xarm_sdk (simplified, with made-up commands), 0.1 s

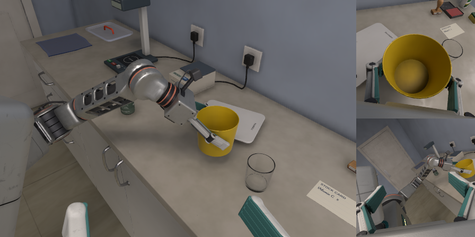R 326 -92 1323, 30 95 -7, 87 -31 -38, 144. L 707 193 1015, 61 -45 -65, -59 -81 1, 109. Camera 246 -198 1520, 49 62 -61, 78 -63 -1
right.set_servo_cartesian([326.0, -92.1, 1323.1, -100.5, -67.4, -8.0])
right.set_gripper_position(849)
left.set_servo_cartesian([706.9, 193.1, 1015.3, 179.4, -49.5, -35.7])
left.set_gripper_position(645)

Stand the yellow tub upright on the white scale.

left.set_servo_cartesian([767.5, 220.0, 1013.3, 180.0, -49.8, -30.1])
left.set_gripper_position(623)
